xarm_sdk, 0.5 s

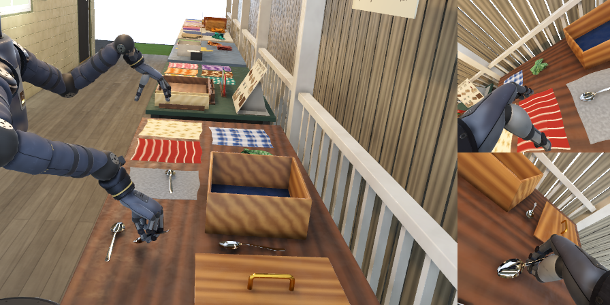R 431 -379 63, 0 0 -100, 96 -29 0, 0, tips 15 41 124, 23 51 125, 6 52 124, -10 42 59, -22 40 53. L 555 302 262, 0 0 -100, -100 0 0, 96, tips 15 12 123, 21 -106 124, 4 -106 125, -13 -107 122, -28 -104 102. Base. Camera 251 -1453 686, 32 89 -33, 95 -31 8
right.set_servo_cartesian([430.9, -378.8, 63.4, 179.9, 0.0, 73.2])
right.set_gripper_position(0)
right.move_thumb(14.8, 40.7, 123.8)
right.move_index(23.4, 50.8, 125.4)
right.move_middle(6.0, 51.7, 124.5)
right.move_ring(-9.6, 42.0, 58.7)
right.move_little(-21.6, 40.5, 53.2)
left.set_servo_cartesian([554.7, 301.7, 262.2, 180.0, 0.0, -90.0])
left.set_gripper_position(850)
left.move_thumb(15.1, 12.0, 123.1)
left.move_index(21.1, -105.7, 124.2)
left.move_middle(4.0, -106.2, 125.3)
left.move_ring(-12.5, -106.9, 121.5)
left.move_little(-28.1, -104.4, 102.2)
base.move(0.0, 0.0, 0.0)

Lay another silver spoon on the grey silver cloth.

right.set_servo_cartesian([452.9, -315.0, 74.9, 180.0, -0.1, 72.7])
right.move_thumb(15.8, 42.6, 122.7)
right.move_index(23.3, 47.9, 124.4)
right.move_middle(6.0, 50.8, 124.6)
right.move_ring(-9.6, 42.1, 60.0)
right.move_little(-21.5, 40.5, 54.3)
left.set_servo_cartesian([554.9, 301.9, 262.0, 180.0, 0.0, -90.0])
